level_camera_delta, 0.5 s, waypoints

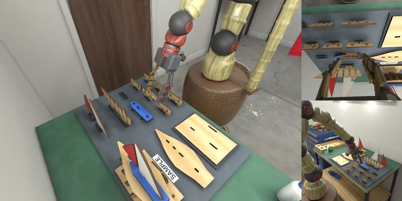R 0 452 524, -35 90 -25, 61 1 -79, 75. Base. Camera 1361, -2 69 73, 100 4 0

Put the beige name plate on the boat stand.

R682503393500499499490 B500500500
